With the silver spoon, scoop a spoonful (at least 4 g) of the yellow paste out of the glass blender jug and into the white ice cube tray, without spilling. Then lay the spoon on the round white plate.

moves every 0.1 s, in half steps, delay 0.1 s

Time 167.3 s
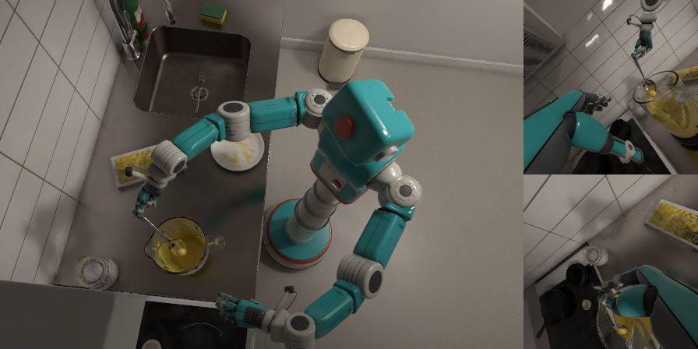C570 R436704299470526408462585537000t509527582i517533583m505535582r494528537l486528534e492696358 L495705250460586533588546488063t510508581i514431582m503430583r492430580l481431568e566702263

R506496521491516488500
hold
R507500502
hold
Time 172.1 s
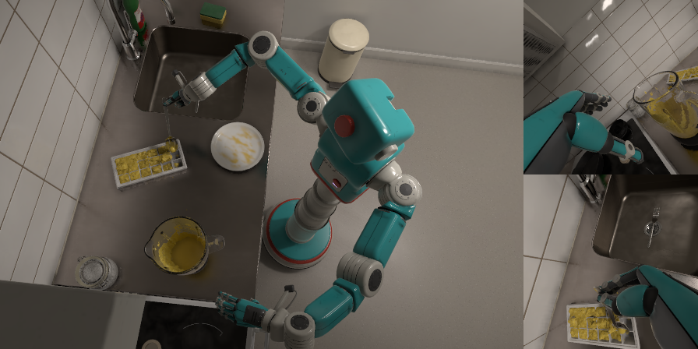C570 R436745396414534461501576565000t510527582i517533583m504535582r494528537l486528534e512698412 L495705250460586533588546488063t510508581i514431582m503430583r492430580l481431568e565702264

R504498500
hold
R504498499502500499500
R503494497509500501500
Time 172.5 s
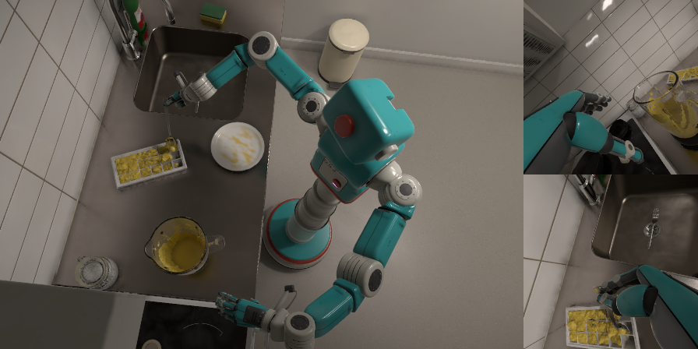C570 R436745396414534462501575566000t510527582i517533583m504535582r494528537l486528534e512698412 L495705250460586533588546488063t510508581i514431582m503430583r492430580l481431568e565702264

R504488492516500503500
R508484488520500503500
R509484484522500502500
R509488479527500503500
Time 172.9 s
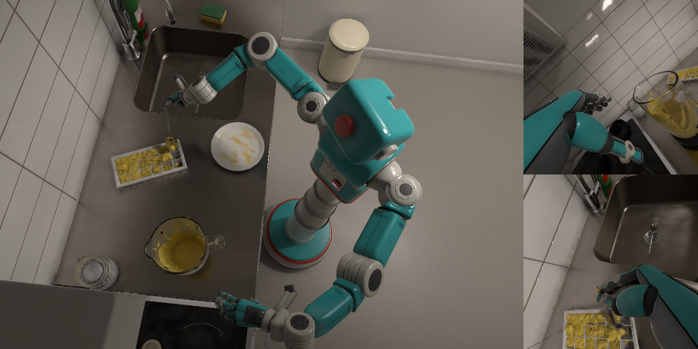C570 R436743394414537466500567575000t510527582i517533583m504535582r494528537l486528534e511699412 L495705250460586533588546488063t510508581i514431582m503430583r492430580l481431568e565702264

R507490474529500502500
R507490472527500503500
R507488472525500504500
R507490474525500504500
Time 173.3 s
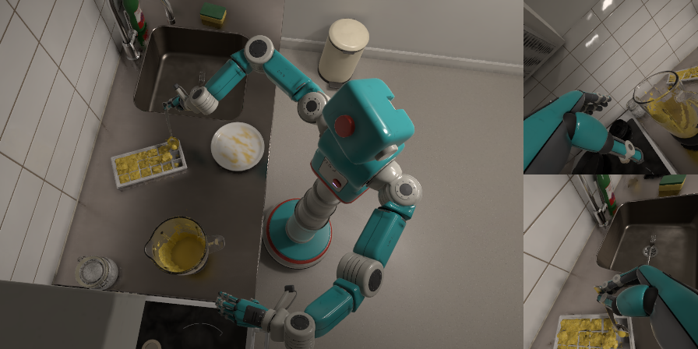C570 R437741389413542474499550586000t510527582i517533583m504535582r494528537l486528534e508701409 L495705250460586533588546488063t510508581i514431582m503430583r492430580l481431568e565702264

R506492476522500502500
R505494485
R504496494504500500500
hold
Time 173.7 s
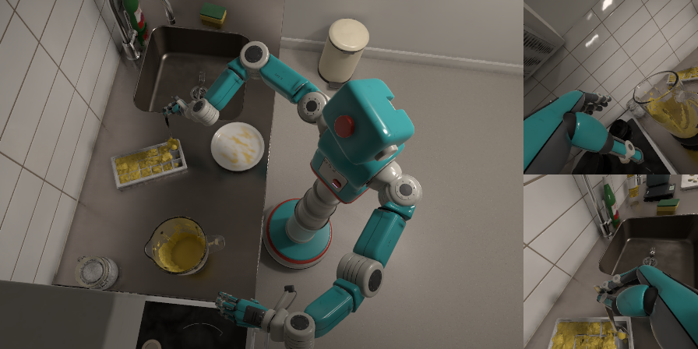C570 R437740385412544480498539592000t510527582i517533583m504535582r494528537l486528534e506703407 L495705250460586533588546488063t510508581i514431582m503430583r492430580l481431568e565702264

hold
hold
hold
hold
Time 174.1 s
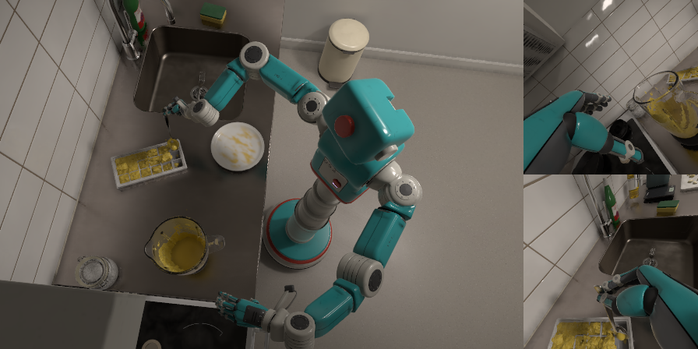C570 R437740385412544480498539592000t510527582i517533583m504535582r494528537l486528534e506703407 L495705250460586533588546488063t510508581i514431582m503430583r492430580l481431568e565702264

hold
hold
hold
hold
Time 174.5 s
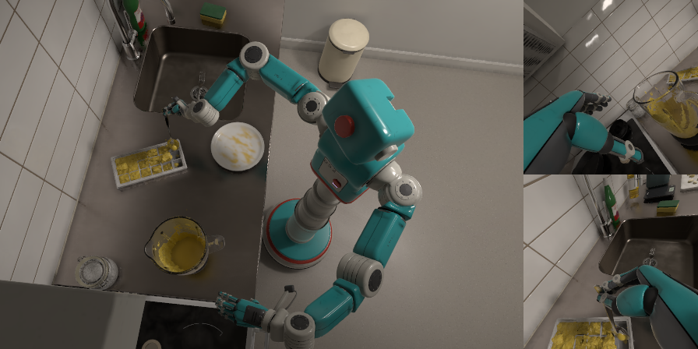C570 R437740385412544480498539592000t510527582i517533583m504535582r494528537l486528534e506703407 L495705250460586533588546488063t510508581i514431582m503430583r492430580l481431568e565702264

hold
hold
hold
hold
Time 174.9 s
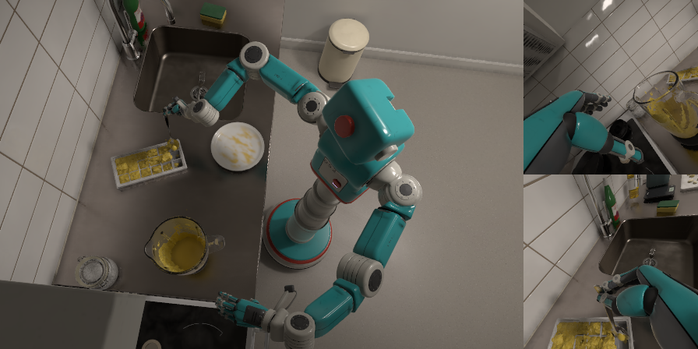C570 R437740385412544480498539592000t510527582i517533583m504534582r494528537l486528534e506703407 L495705250460586533588546488063t510508581i514431582m503430583r492430580l481431568e565702264

R502498499
hold
hold
hold
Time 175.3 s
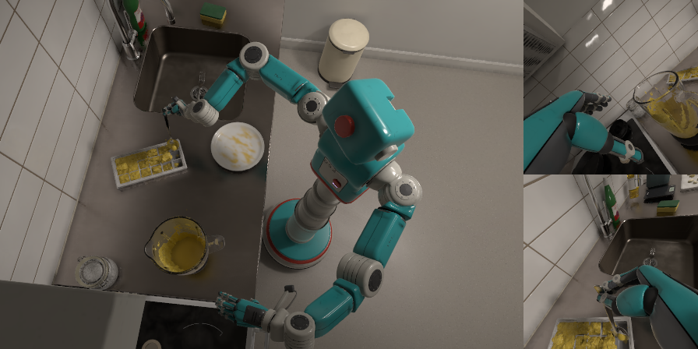C570 R437740385412544480498539592000t510527582i517533583m504534582r494528537l486528534e506703407 L495705250460586533588546488063t510508581i514431582m503430583r492430580l481431568e565702264

hold
hold
hold
hold
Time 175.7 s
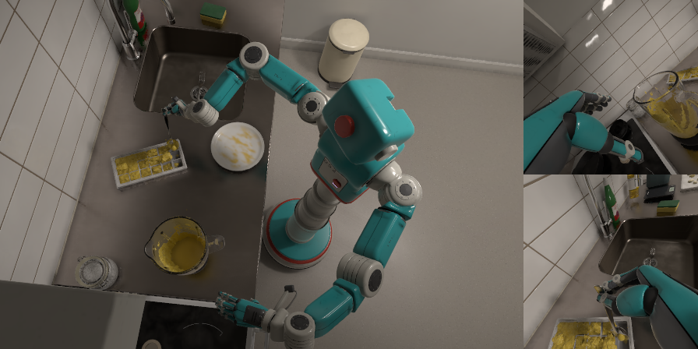C570 R437740385412544480498539592000t510527582i517533583m504534582r494528537l486528534e506703407 L495705250460586533588546488063t510508581i514431582m503430583r492430580l481431568e565702264

hold
hold
hold
hold
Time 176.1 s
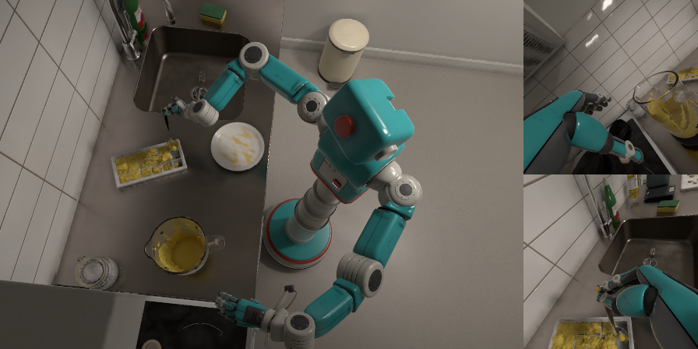C570 R437740385412544480498539592000t511527582i517533583m504534582r494528537l486528534e506703407 L495705250460586533588546488063t510508581i514431582m503430583r492430580l481431568e565702264

hold
hold
hold
hold
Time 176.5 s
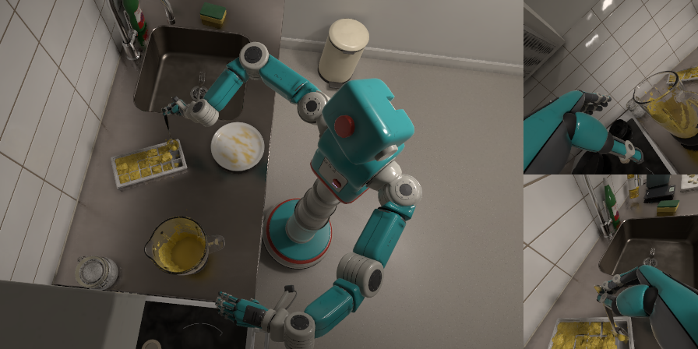C570 R437740385412544480498539592000t511527582i517533583m504534582r494528537l486528534e506703407 L495705250460586533588546488063t510508581i514431582m503430583r492430580l481431568e565702264

Rt506526484i495488494m498486490
hold
hold
hold
